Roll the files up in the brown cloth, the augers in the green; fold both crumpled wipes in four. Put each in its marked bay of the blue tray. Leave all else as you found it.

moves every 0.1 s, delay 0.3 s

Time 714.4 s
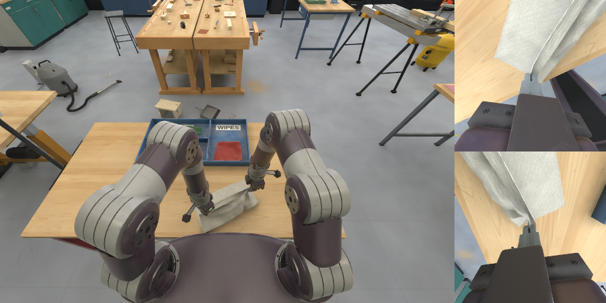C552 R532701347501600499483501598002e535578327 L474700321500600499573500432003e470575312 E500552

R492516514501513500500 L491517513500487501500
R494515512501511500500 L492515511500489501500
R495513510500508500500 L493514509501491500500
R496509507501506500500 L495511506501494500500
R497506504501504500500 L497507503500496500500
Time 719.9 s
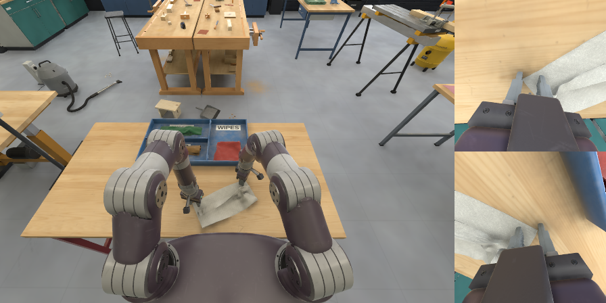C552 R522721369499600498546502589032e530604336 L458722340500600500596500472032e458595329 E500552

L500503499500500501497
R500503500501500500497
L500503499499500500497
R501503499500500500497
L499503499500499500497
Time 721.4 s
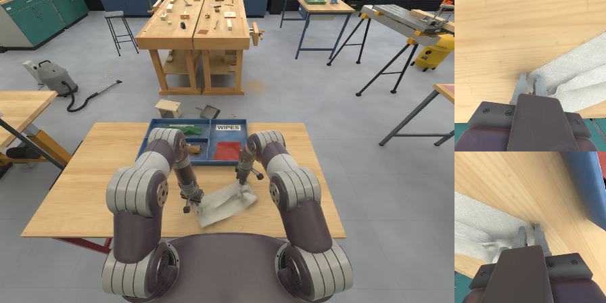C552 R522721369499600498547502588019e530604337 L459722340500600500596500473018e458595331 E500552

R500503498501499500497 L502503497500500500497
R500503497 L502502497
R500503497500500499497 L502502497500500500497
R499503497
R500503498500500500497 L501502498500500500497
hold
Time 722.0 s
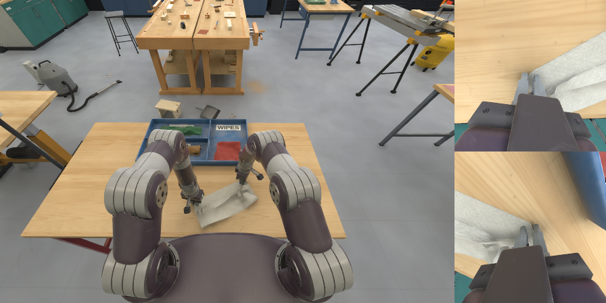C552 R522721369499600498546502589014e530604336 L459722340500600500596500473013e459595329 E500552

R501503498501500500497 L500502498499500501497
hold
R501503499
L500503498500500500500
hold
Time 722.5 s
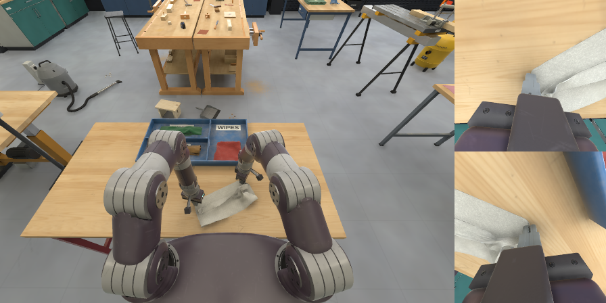C552 R521721368499600498547502588003e530604336 L460722339500600500596500473000e459595330 E500552

hold
hold
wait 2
L500497498
L500491498
L500488499
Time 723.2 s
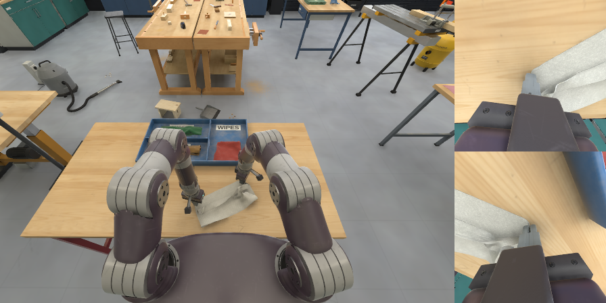C552 R521721368499600498547502588003e529604336 L460722339500600500596500473000e459595330 E500552

L500487499
hold
L501497499
hold
hold
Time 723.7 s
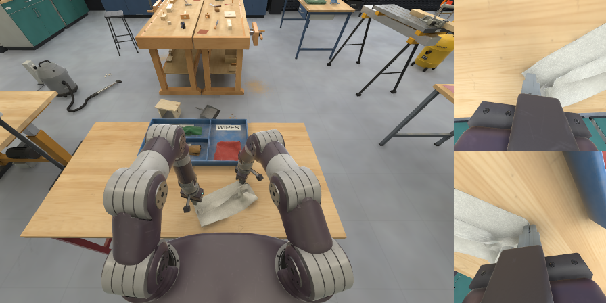C552 R521721368499600498547502588003e530604336 L460717339500600500596500473000e459591329 E500552

L500500499500500500536
hold
hold
hold
hold
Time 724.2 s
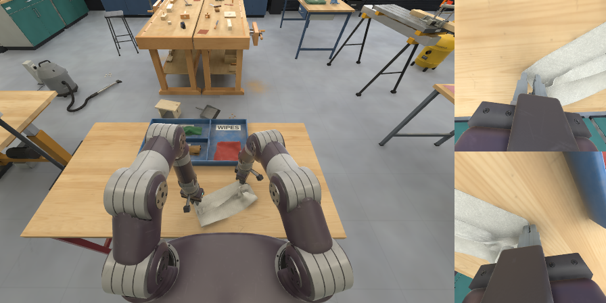C552 R521721368499600498547502588003e530604336 L460717339500600500596500473030e459590330 E500552

hold
L501502500500500500494
L501504501
L502507501
L502508501
L501508501
L501507500
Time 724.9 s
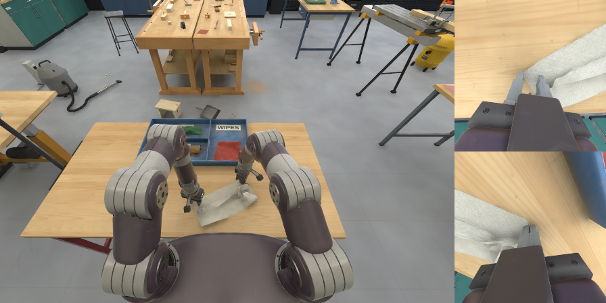C552 R521721368499600498547502588003e530604336 L460718339500600500596500473030e460591330 E500552

L501505500
L500503499
hold
hold
L500502499500500500497
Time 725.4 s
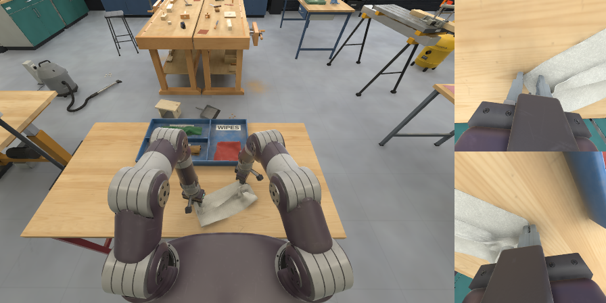C552 R521721368499600498547502588003e530604336 L460722340500600500596500473030e460595330 E500552

hold
L500502499500500500497
hold
L500502499500500500497
hold
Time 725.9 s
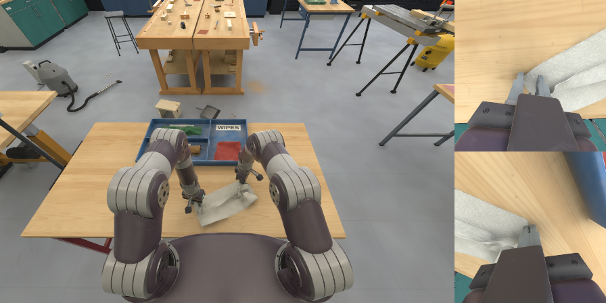C552 R521721368499600498547502588003e529604336 L460722340500600500596500473025e460595330 E500552

L500502499500500500497
hold
L500502499500500500497
hold
L500502499500500500497
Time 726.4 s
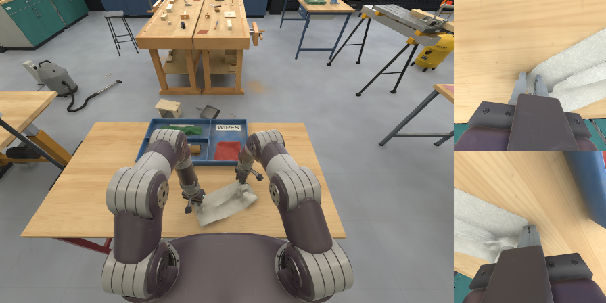C552 R521721368499600498547502588003e529604336 L460722340500600500596500473021e460595330 E500552

hold
hold
hold
L500502499499501500497
hold
L500502499500500501497
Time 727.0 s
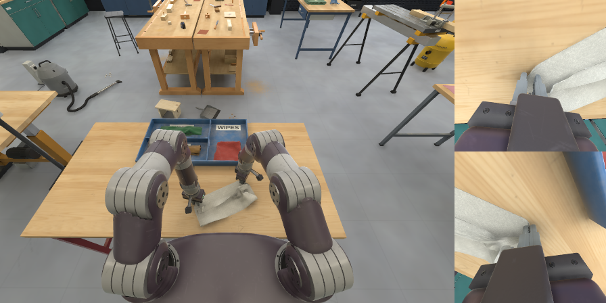C552 R521721368499600498547502588003e529604336 L460722340500600501596500473016e460595329 E500552

hold
L500502498500500500497
hold
L499502498500500500497
hold
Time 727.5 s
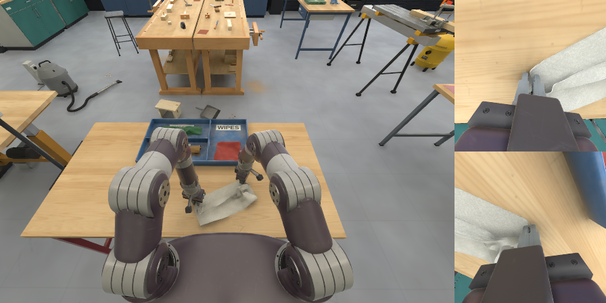C552 R521721368499600498547502588003e529604336 L460722340500600500596500473012e460595331 E500552

hold
hold
hold
hold
hold
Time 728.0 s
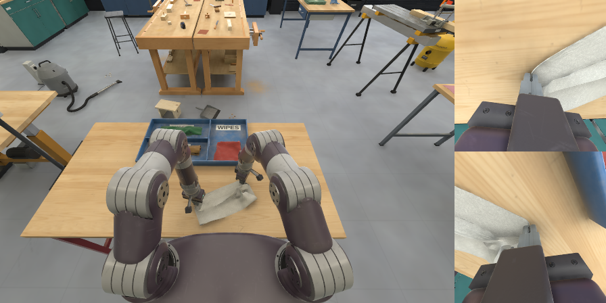C552 R521721368499600498547502588003e529604336 L460722340500600500596500473004e460595330 E500552

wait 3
R500497499500498500500 L500497499
R500490500500497499500 L500490499499501500500
R499480501501496499500 L501480500500503500500
R498473500502495499500 L501473500500504500500
R497467501501492500500 L501468501500505500500
R496464503500489500500 L501464503500508501500
R496459506500486500500 L500459505500511501500
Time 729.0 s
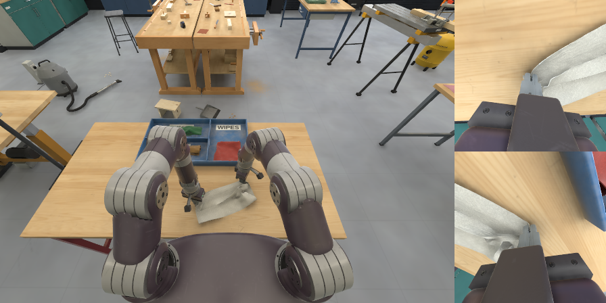C552 R521717368500600499544502590003e529600334 L461717339500600500596500471003e460591328 E500552

R496455508500483499500 L498455506499514500500
R495453509500482499500 L498453506499515500500
R495452508500482500500 L499453506500515500500
R496452508500482500500 L499453506500515500500
R496453509500482500500 L498452507500515500500
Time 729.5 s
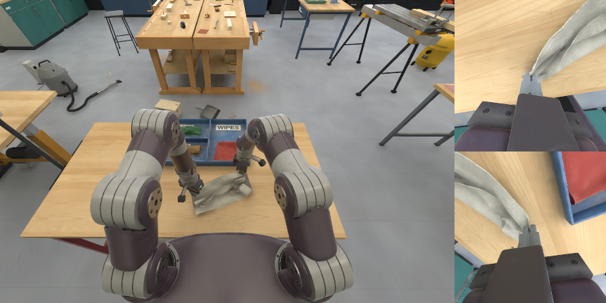C552 R519697371500600500522500597003e529584330 L460697342500600500589500455002e459572322 E500552

R496454510503483500500e501490495 L497453508499514500500e496468486
R495454511507483500500 L497454509499513500500
R495454511510484500500 L497455509500513500500
R495454511510484500500 L497454509500514500500
R494453511509484501500 L496453509499514500500
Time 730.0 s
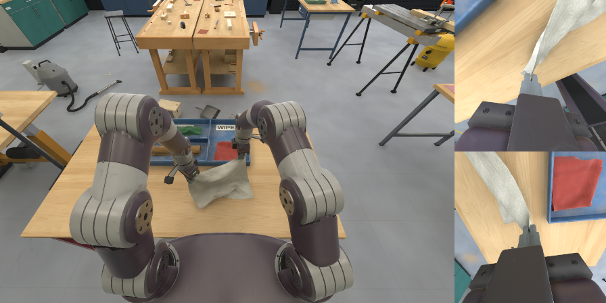C552 R516672376500600502489498599003e530570324 L459672346500600501574500432002e457554311 E500552

R494455511508484501500 L496455509499513500500
R496464509507487500500 L498464508500510500500
R497474507505491500500 L499474506500507500500
R498485503503496500500 L499486503500504500500
R500495500501499500500
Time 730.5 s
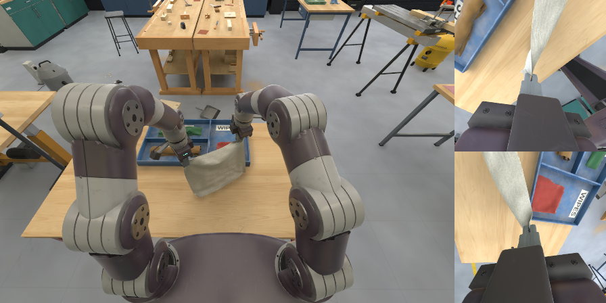C552 R513647383495598519459481589003e532558314 L457648352500600500555500416002e455544300 E500552

L500499499
hold
hold
hold
hold
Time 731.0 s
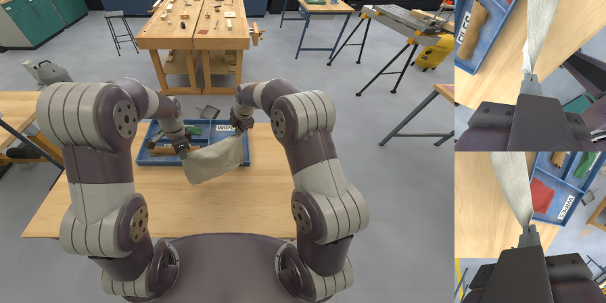C552 R513640385494597523452477585003e533555311 L456641353500600500549500413002e454542297 E500552

R501499498 L501499498
hold
hold
hold
hold
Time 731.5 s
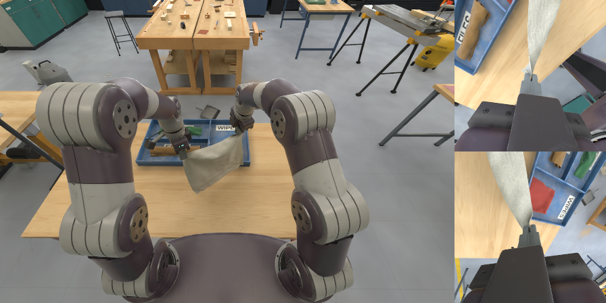C552 R513641385494597523452477585003e533555311 L456641353500600500549500413002e454542297 E500552

hold
hold
L500499499
hold
hold
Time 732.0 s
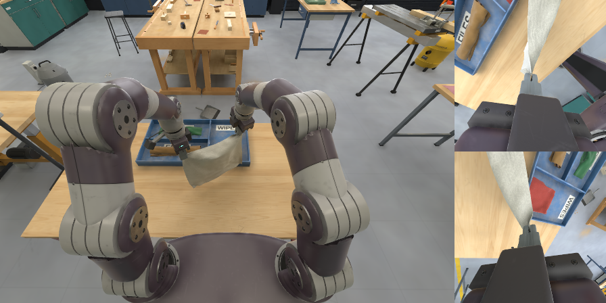C552 R513641385494597523452477585003e533555311 L456641353500600500549500413002e454542297 E500552

hold
hold
hold
hold
hold
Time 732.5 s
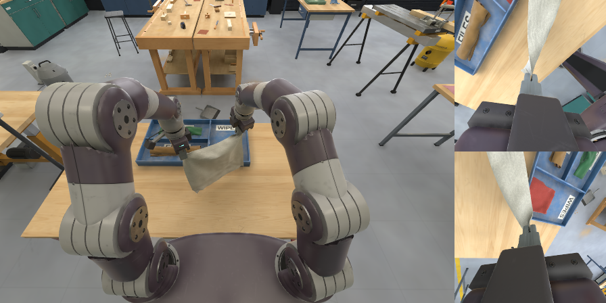C552 R513641385494597523452477585003e533555311 L456641353500600500549500413002e454542297 E500552

hold
hold
hold
hold
hold
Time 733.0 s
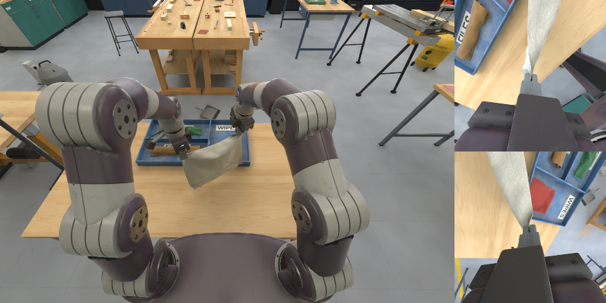C552 R513641385494597523452477585003e533555311 L456641353500600500549500413002e454542297 E500552

hold
hold
hold
hold
hold
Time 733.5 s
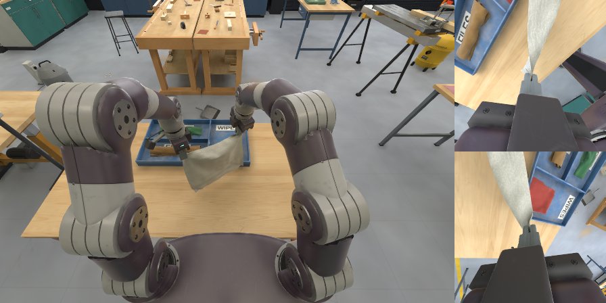C552 R513641385494597523452477585003e533555311 L456641353500600500549500413002e454542297 E500552

hold
hold
hold
hold
hold
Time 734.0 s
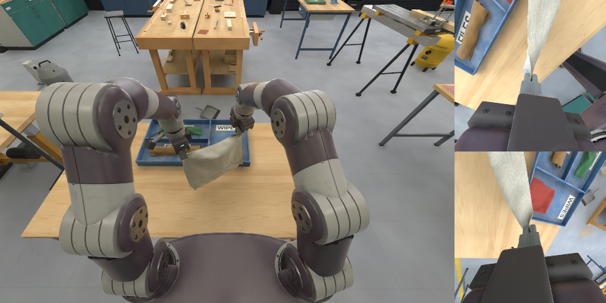C552 R513641385494597523452477585003e533555311 L456641353500600500549500413002e454542297 E500552

hold
hold
hold
hold
hold
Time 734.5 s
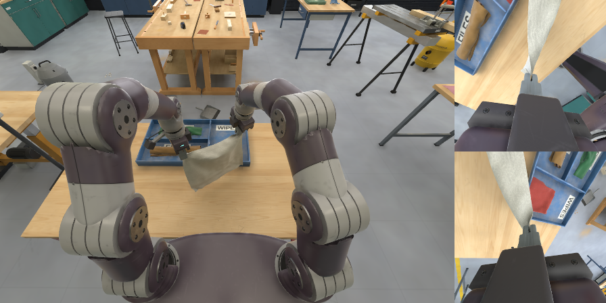C552 R513641385494597523452477585003e533555311 L456641353500600500549500413002e454542297 E500552

hold
hold
hold
hold
hold
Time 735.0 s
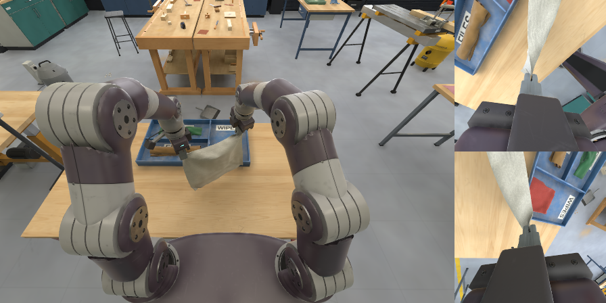C552 R513641385494597523452477585003e533555311 L456641353500600500549500413002e454542297 E500552

R500500499 L501500499
R500506498 L501505498
R501512498499500500500 L500512498
R502520498 L500520497
R502525497498500499500 L501525496
R504525493497500499500 L504524493
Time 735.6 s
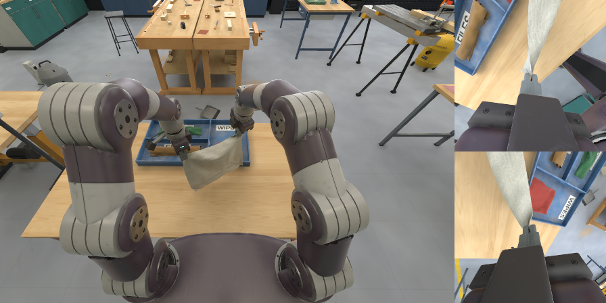C552 R513643385494597523452477585003e533556311 L457642353500600500549500413002e454542298 E500552

R507521488497500499500 L506521487
R510516482497500499500 L509516482
R512513479496500499500 L511513479
R513512478496500499500 L512512478
R512513478496500498500 L512513478
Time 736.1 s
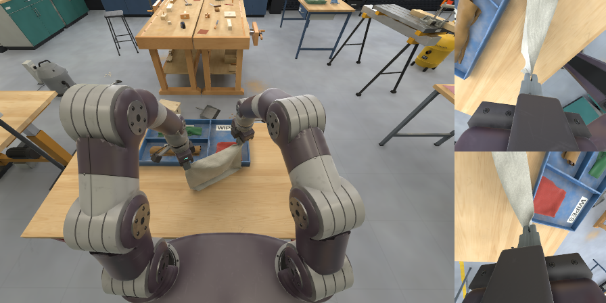C552 R515655381495598518452482586003e532560314 L458655349500600500549500413002e455546302 E500552

R512516479496500498500 L512516478
R512518479497500499500 L511518479
R512519478497500499500 L511519479
R512520477497500499500 L512519478
R513520478497500499500 L512519477
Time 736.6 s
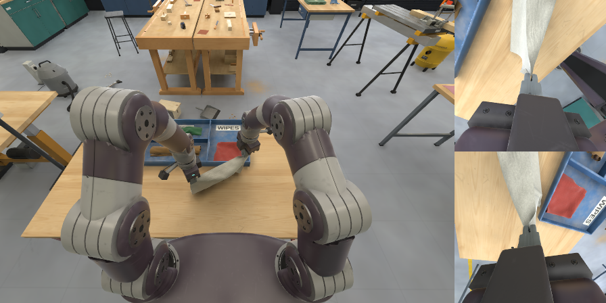C552 R521663370498599511451490587003e534560314 L465663338500600500549500413002e459546301 E500552

R512519478497500499500 L511519478
R511519479 L511519479
R511519481498500500500 L510519480500500500500
R511518481498500500500 L510518481
R510518482498500499500 L510518482
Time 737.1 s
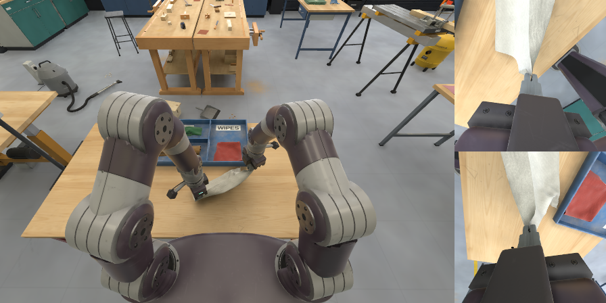C552 R527674358499600505451495587003e536562314 L471674327500600500549500413002e464551304 E500552

R509518482 L509518482
R509518482499500500500 L509518482
R510518482498500500500 L509517482
R510517483 L509516484
R508514486499500499500 L507513486
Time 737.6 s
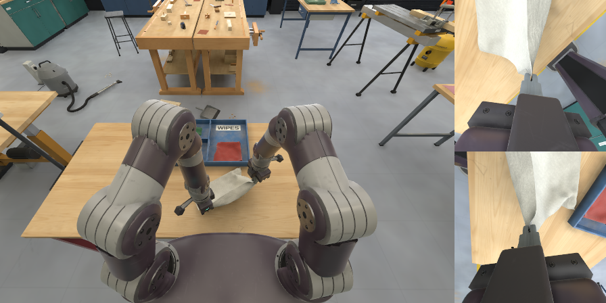C552 R533685349500600502451498587003e538566316 L476685317500600500549500413002e472558308 E500552

R505510489 L505510490500500500500
R502504494 L502505494
hold
hold
hold
